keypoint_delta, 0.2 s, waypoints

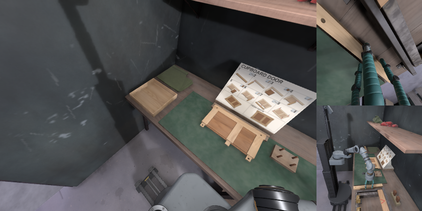R 783 736 -111, 0 100 -1, 73 -1 -68, 76. Base. Camera 1589, 0 80 60, 100 0 0

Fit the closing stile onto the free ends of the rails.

R500505500500500500500500500
